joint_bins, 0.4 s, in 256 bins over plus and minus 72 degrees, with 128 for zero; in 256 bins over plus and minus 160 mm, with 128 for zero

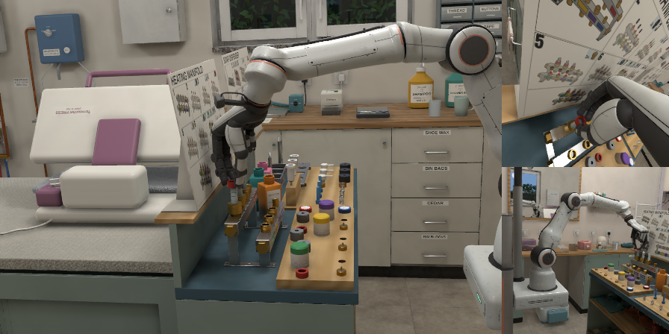R joints -12 21 77 -57 77 48, 734 35 1066, 1 0 -100, 67 -74 1, 17, tips 21 44 177, 34 83 178, 9 82 178, -14 60 80, -31 60 72. Torso joints 441. Base. Camera 450 1349 1435, 17 -95 -25, -98 -17 -5

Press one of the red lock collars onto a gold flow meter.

128 129 132 128 123 133 4 128 128 128 128 128 128 128 128 128 128 128 128 128 128 128 128 128 128 128
